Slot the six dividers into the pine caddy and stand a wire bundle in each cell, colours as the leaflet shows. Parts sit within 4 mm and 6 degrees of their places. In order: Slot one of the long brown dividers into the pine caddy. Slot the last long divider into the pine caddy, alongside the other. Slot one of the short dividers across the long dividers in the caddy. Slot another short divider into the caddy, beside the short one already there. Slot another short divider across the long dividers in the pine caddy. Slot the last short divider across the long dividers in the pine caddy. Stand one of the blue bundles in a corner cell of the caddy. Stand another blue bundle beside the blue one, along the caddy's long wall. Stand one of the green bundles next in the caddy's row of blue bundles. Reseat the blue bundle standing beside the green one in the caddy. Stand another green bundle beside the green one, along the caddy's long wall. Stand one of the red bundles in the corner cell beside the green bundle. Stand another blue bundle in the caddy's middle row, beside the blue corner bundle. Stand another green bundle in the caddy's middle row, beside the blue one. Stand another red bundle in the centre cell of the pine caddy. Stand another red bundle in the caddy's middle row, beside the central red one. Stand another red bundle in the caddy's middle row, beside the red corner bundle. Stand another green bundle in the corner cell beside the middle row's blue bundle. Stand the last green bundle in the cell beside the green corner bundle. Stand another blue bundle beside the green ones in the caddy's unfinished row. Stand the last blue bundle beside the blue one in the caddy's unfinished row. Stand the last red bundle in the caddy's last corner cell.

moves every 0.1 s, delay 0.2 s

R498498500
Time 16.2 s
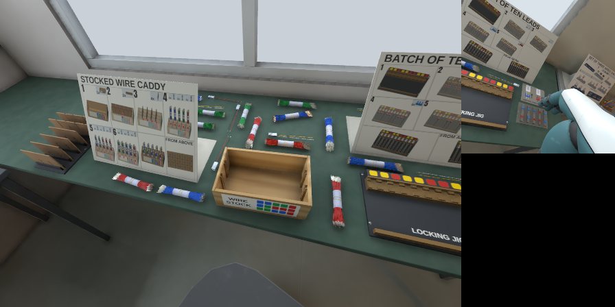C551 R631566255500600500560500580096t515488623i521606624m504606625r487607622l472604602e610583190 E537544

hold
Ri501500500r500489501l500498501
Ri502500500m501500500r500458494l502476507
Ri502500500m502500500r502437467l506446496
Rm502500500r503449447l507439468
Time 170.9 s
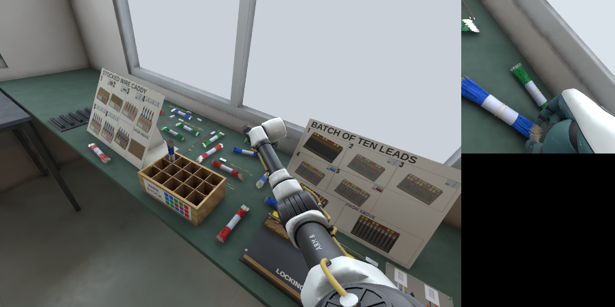C539 R548638424500600500522500597011t515528624i515564625m507544570r490541562l478540556e551603320 E460532

R500464499
R500455498500500500500
R500447498
R500446498
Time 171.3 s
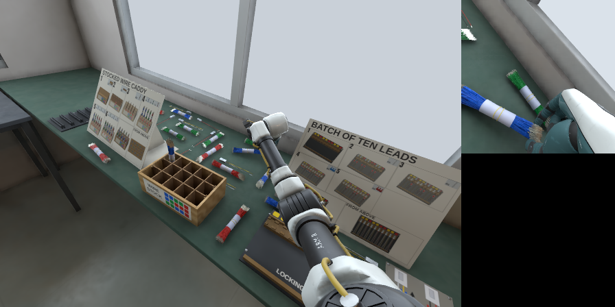C539 R548626424500600501523499597011t515528624i515564625m507544570r490541562l478540556e552599322 E460532

R500450498
R500455498
R500464498
R500473498
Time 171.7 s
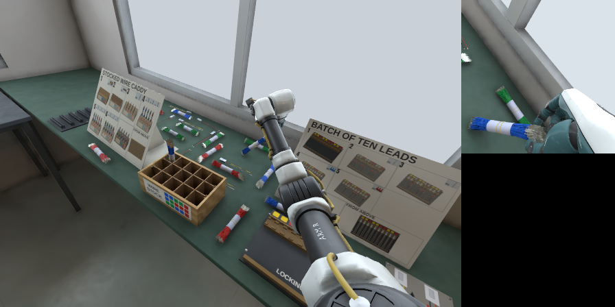C539 R548608424500600500523500597011t515528624i516564625m507544570r490541562l478540556e550591326 E460532

R500485498
R500493498
Rt502503499r500500499
hold
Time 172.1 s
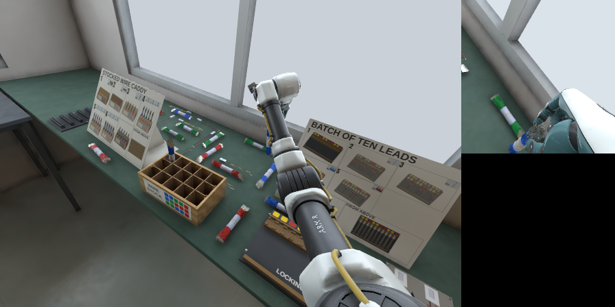C539 R549600424500600500523500597011t515528624i516564625m507544570r490541562l478540556e548588328 E460532

hold
Rt501508498i501493498
R500497498t501514497i502487497m500500498r500501498l501501498
Rt501518495i502484495m500500497r500500497
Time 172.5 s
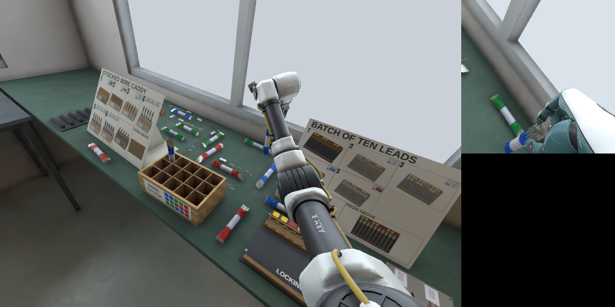C539 R549600424500600500523500597011t516528624i516564625m507544570r490541562l478540556e548588328 E460532

Rr500500497l501501498
Ri502484495m500500497r500501497l500501498
Rm500500497l500500498
Rr500501498l500501498
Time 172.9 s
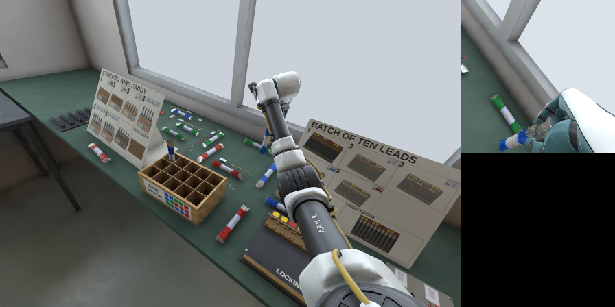C539 R549599424500600500523500597009t516529624i515564625m507544567r490541559l479541554e548588328 E460532

R500498498m500501498r500501498
R500499498
Re500495498
Re500491497
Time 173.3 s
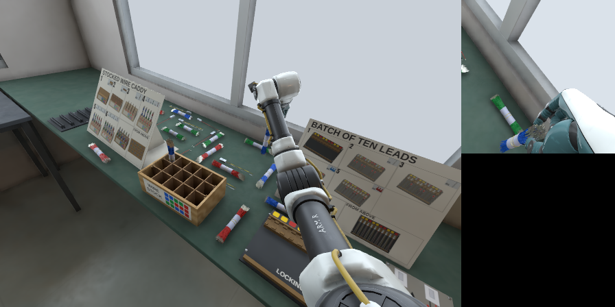C539 R549600424500600500523500597010t516529624i515564625m507545563r490543556l478542551e548588328 E460532

Re500488495
Re499488495
Re499486494
Re499484494
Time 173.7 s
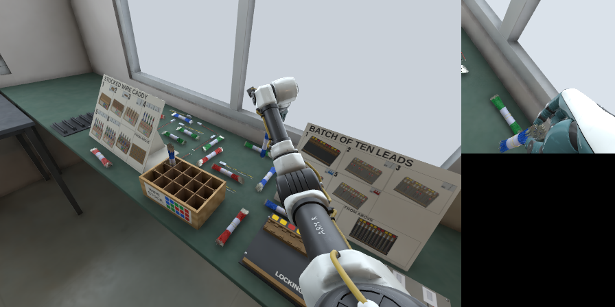C538 R547605426500600500523500597010t516529624i515564625m507545563r490543556l478542551e547589328 E460532

Re499483494
Re498483494
R499499498t500516495e498482495
Re498482495
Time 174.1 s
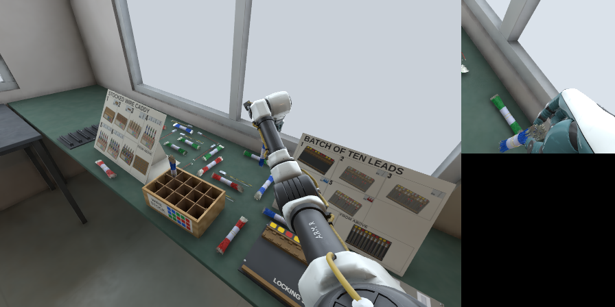C536 R544614429500600500523500597010t516529624i515564625m507545563r490543556l478542551e544592329 E460532

Re498481495
Re497481496
R500498498e497482497
Re497485498
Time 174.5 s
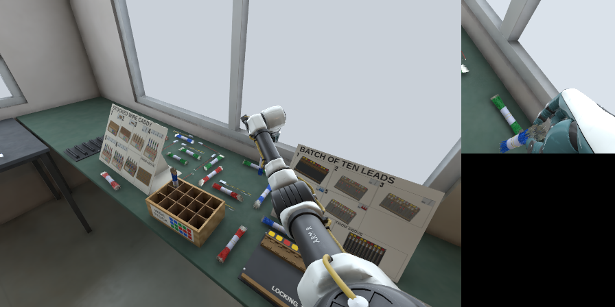C535 R541625432500600500522500597010t515529624i515564625m507545563r490543556l478542551e540596330 E460532

R500497498e498487498
Re498490499
hold
hold
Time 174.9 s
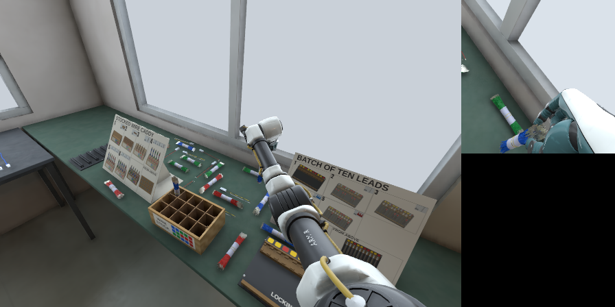C534 R539631434500600500523500597010t515529624i515564625m507545563r490543556l478542551e538598330 E460532

hold
hold
hold
hold
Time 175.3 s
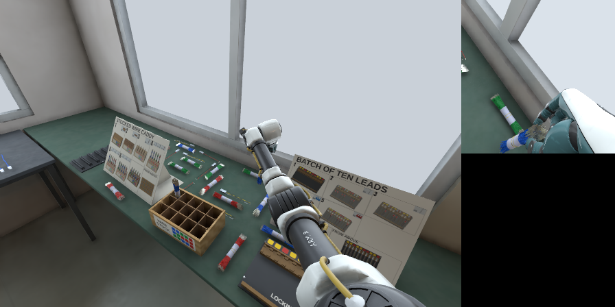C534 R539631434500600500523500597010t515529624i515564625m507545563r490543556l478542551e538598330 E460532

hold
R490493495500499500500
R479488492499497499500
R467482489498495498500
R460477486497494498500
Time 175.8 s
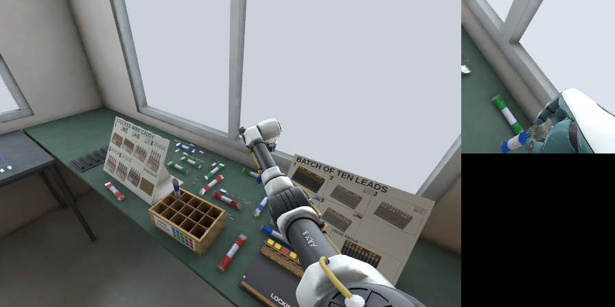C534 R535630433500600500521500598010t515529624i515564625m507545563r490543556l478542551e537598330 E460532

R453474483497494498500
R452473481498493498500
R452472479498493498500
R452472478499493499500
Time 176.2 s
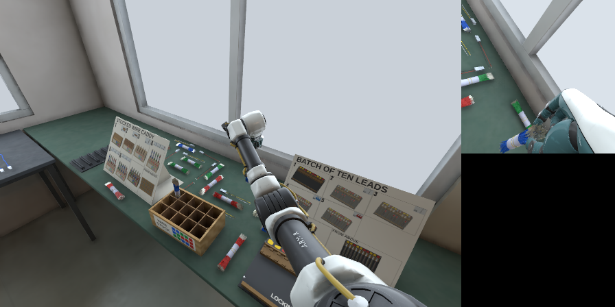C534 R518621427504600497512503599010t515529624i515564625m507545563r490543556l478542551e527599330 E460532

R452471477499493500500
R453472476500493501500
R453472475500493501500
R454473474500492501500
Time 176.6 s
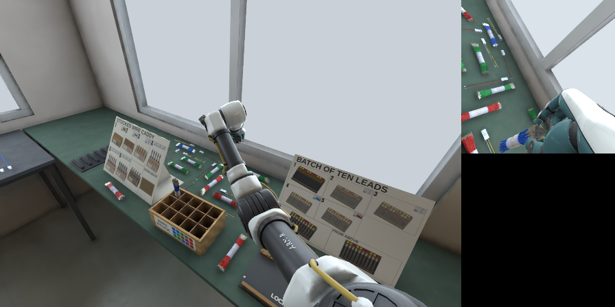C534 R496609417504600497501503600010t515529624i515564625m507545563r490543556l478542551e516599328 E460532

R454472472501492502500
R455472471501492502500
R456475470501492503500
R457476470502492503500
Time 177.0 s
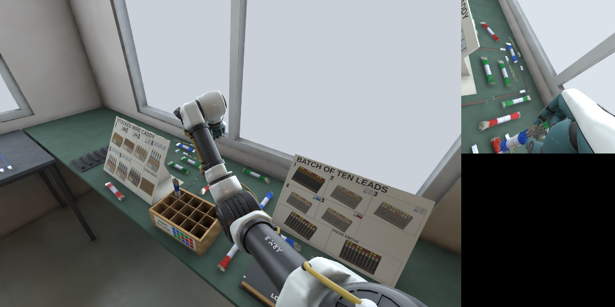C534 R480600408503600498491502600010t515529624i515564625m507545563r490543556l478542551e504598325 E460532

R461482470502493503500
R466487472501493502500
R474496477500494500500
R481501482500496499500
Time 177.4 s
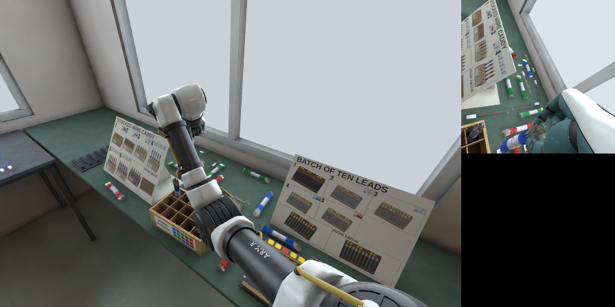C534 R462593396499600501480499598010t515529624i515564625m507545563r490543556l478542551e493598320 E460532

R490503489
hold
hold
hold
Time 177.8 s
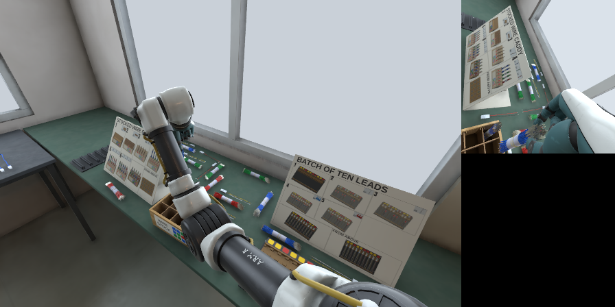C534 R458594392500600500478500597010t515529624i515564625m507545563r490543556l478542551e489599316 E460532

Ri503483494l501499501
hold
hold
Rl501499501
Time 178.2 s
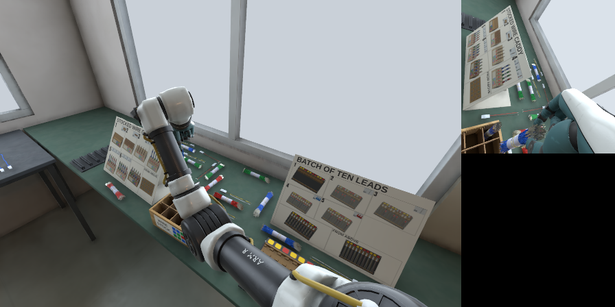C534 R458594392500600500478500597010t515529624i515564625m507545563r490543556l479541552e489599316 E460532

hold
Rl501499501
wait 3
R499507499
R498517499501499500500
R498529499
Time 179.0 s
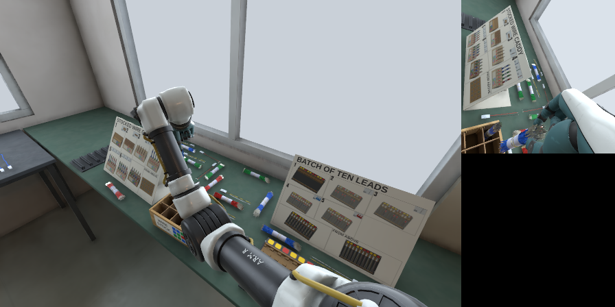C534 R458596393500600500478500597010t515529624i515563625m507545563r490543556l479540553e489600316 E460532

R498536500501500500500
R498544499
R499548499501500500500
R500547498
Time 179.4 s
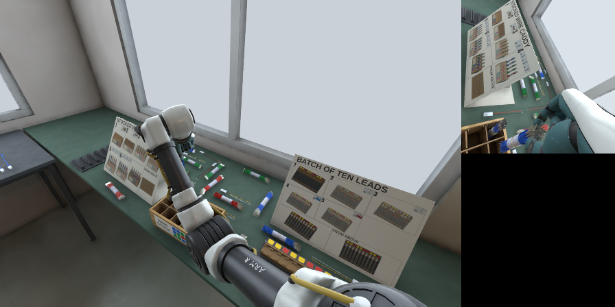C534 R457613393500600501477499597010t515529624i515563625m507545563r490543556l479540553e492609312 E460532

R500542498
R500536498
R500529499
R500521499
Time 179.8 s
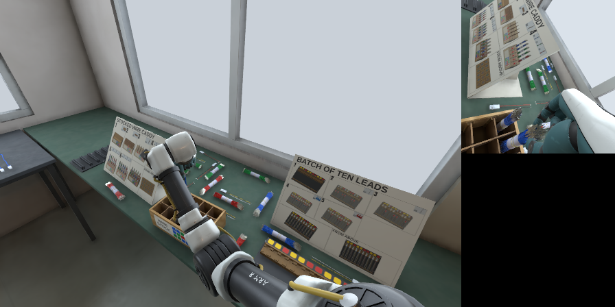C534 R457630393500600502477498597010t515529624i515563625m507545563r490543556l479540553e497617306 E460532

R500514499
R500506498
R500501498
hold
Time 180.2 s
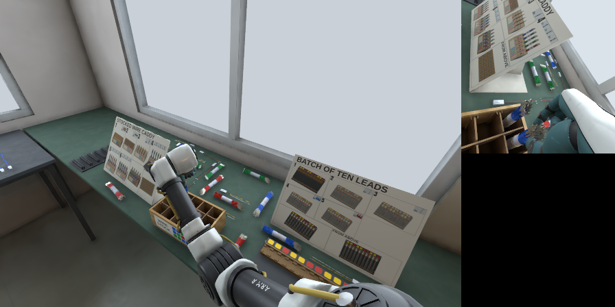C534 R457636393500600502477498597010t515529624i515563625m507545563r490543556l479540553e498620304 E460532

hold
R500498499t500508498i501491498l500499501
Rt500501500i500499500l500500501
Rt500498500i500502500l500501500
Rt500496500i500504500l500501500
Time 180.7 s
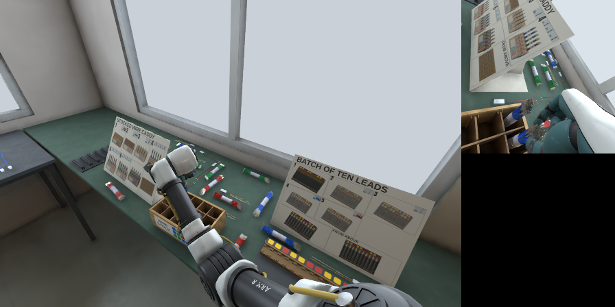C534 R457636393500600502477498597011t515528624i515564625m507545563r490543556l479539553e498620304 E460532

hold
hold
Ri500501500m500499504r500499502l500500502
Ri500501500m500499507r500498506l500500503
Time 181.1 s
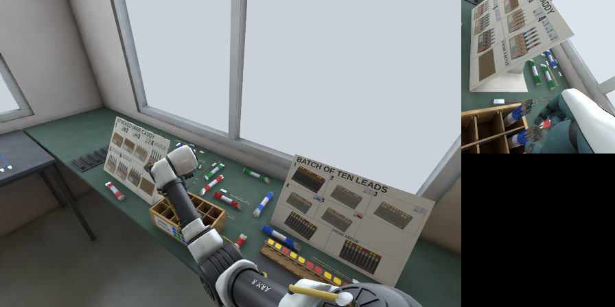C534 R457636393500600502477498597017t515525624i515568625m507545563r490543556l479540553e498620304 E460532

Rt500499500i500501500m499499507r500499505l500500503
Ri500501500m499500506r500499503l500500503
Rm500499503r500498503
Rm500500502r500498503l500500502
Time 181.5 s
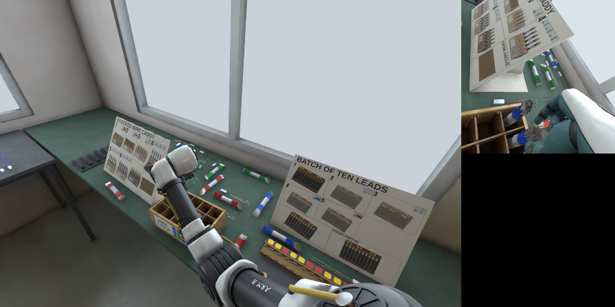C534 R457636393500600502477498597017t515524624i515570626m506543572r490541561l478540557e498620304 E460532

Rm500500502r500499503
R500497498t500499500i500501500
R500489498r500501502l501499502
R500479498
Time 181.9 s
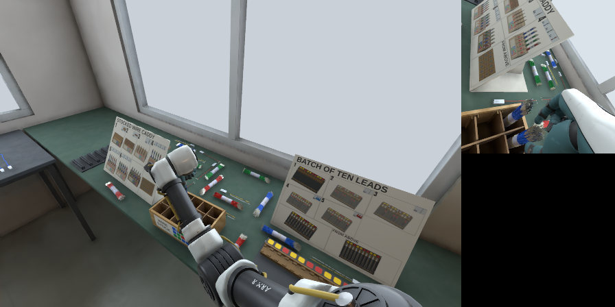C534 R458635393500600502477498597018t515524624i515570626m506543574r490540565l478540558e498620304 E460532

R499468499
R499462499
R499460499
R500461499
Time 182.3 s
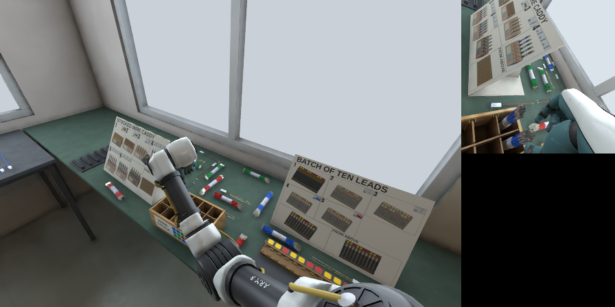C534 R457623393500600502477498597019t515523624i515571626m506543574r490540566l479539560e496616307 E460532

R500468499
R500475498
R500486498
hold
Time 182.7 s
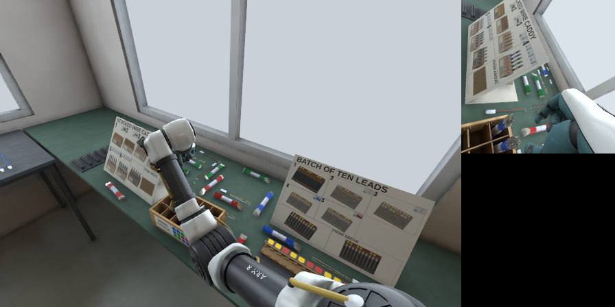C534 R457613393500600502477498597019t515523624i515571626m506543574r490540566l479539560e493610311 E460532

hold
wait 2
B501500501
B505500502
B510499504
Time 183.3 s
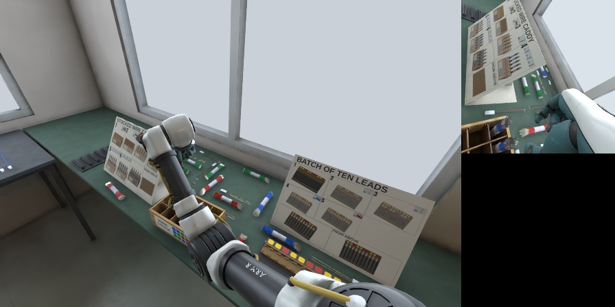C534 R457611393500600502477498597019t515523624i515571626m506543574r490540566l479539560e492610311 E460532

B516499507
B521499510
B526499512
B530498514
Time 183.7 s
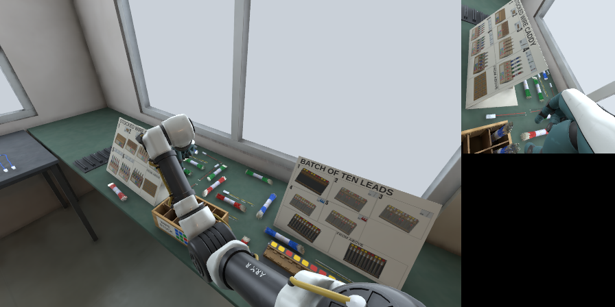C534 R457611393500600502477498597019t515523624i515571626m506543574r490540566l479539560e491610313 E460532

B534498515
B538498517
B541498518
B543498520
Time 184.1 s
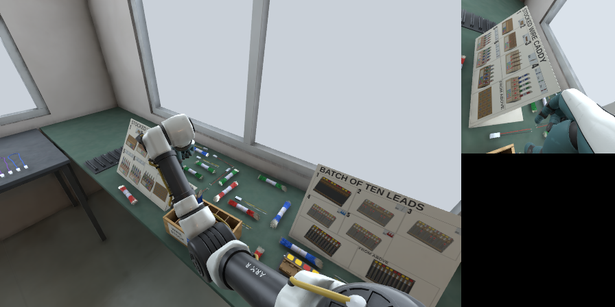C534 R457611393500600502477498597019t515523624i515571626m506543574r490540566l479539560e490610313 E460532

B546499521
B548498522
B548498522
B548498522
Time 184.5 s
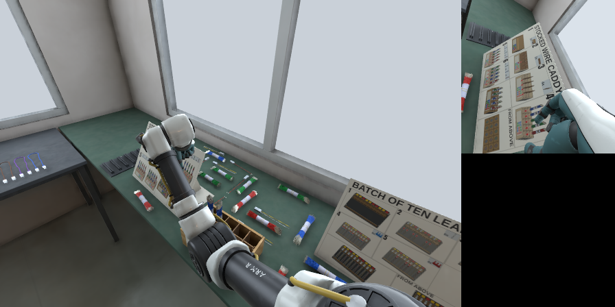C534 R457611393500600502477498597019t515523624i515571626m506543574r490540566l479539560e490610313 E460532

B548498521
B547498521
B545498521
B543498519
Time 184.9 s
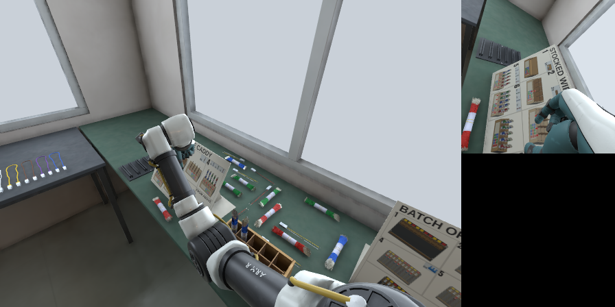C534 R457611393500600502477498597019t515523624i515571626m506543574r490540566l479539560e490610313 E460532

B540498518
B536499517
B533499515
B529499513
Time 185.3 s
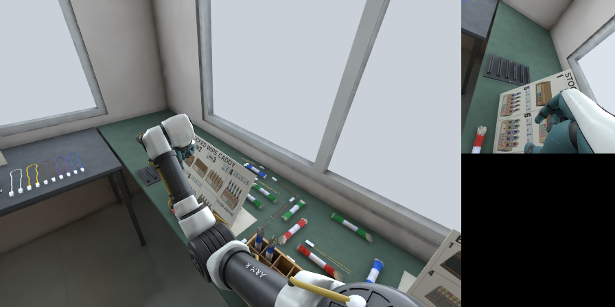C534 R458612392500600502477498597019t515523624i515571626m506543574r490540566l479539560e493610310 E460532

B524499511
B519499509
B514499506
B509499504
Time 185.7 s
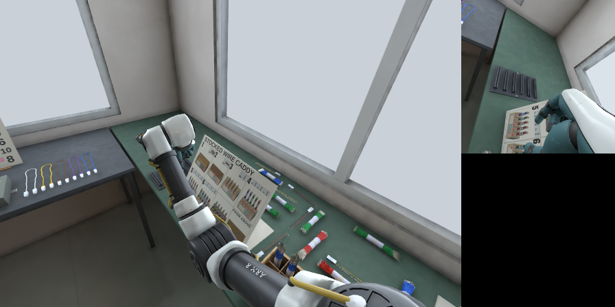C534 R458611392500600502477498597019t515523624i515571626m506543574r490540566l479539560e493610311 E460532

hold
hold
R500497498
hold
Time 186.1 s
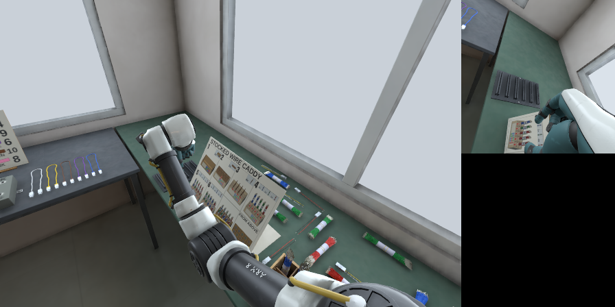C534 R458611392500600502477498597019t515523624i515571626m506543574r490540566l479539560e493610310 E460532

hold
hold
hold
hold
